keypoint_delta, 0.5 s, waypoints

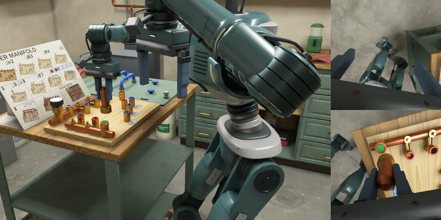R -208 376 1025, 1 100 -1, -91 1 42, 27. L -8 213 648, 0 100 -1, -67 0 74, 110. Base. Camera 1399, 0 39 92, 100 0 0

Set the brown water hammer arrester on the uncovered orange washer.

R496510474494501503504501497 L500500500 B500500500
